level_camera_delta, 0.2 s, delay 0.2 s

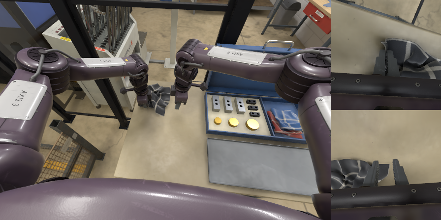R 57 543 404, -10 99 1, -2 1 -100, 26. L -116 634 464, 1 100 3, -8 -3 100, 3. Base. Head 7 56. Camera 647, 0 83 56, 100 0 0

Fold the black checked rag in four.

R461520508500505495504 L496496499498503482497 B500500500
